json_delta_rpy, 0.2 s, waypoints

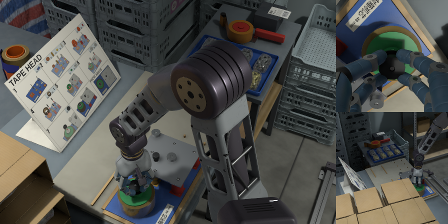R 650 -103 123, 1 -1 -100, 64 77 0, 12, tips 18 -14 146, 18 14 146, -18 15 146, -18 -14 146. Base. Camera 232 489 1169, 32 -61 -72, -89 -46 0

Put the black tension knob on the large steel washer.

{"arm": {"position": {"x": 0.3, "y": -0.2, "z": -0.5}, "rotation": {"roll": 0.3, "pitch": -0.4, "yaw": -27.0}, "grip": 0.01, "thumb": {"thumb_x": 0.1, "thumb_y": 9.0, "thumb_z": -4.1}, "index": {"index_x": 1.0, "index_y": -13.0, "index_z": -6.0}, "middle": {"middle_x": 1.0, "middle_y": -13.4, "middle_z": -5.3}, "ring": {"ring_x": 1.0, "ring_y": 13.8, "ring_z": -6.1}}, "base": {"forward": 0.0, "left": 0.1, "turn_left": 0.0}}
